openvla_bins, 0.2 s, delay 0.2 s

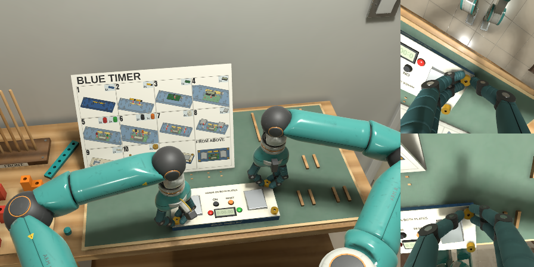R 180 129 1143, 2 67 74, 99 -9 5, 8, tips 0 -14 146, 12 11 147, -12 12 147. L -62 216 1063, 2 66 76, -82 44 -37, 8, tips 0 13 146, 12 -12 147, -12 -12 147. Base. Camera 985, 1 -67 -74

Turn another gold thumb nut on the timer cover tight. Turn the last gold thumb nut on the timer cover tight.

128 127 126 128 94 90 27 128 125 129 128 131 129 128 132 129 128 127 126 128 92 88 27 128 132 129 128 125 129 128 125 129 128 128 128
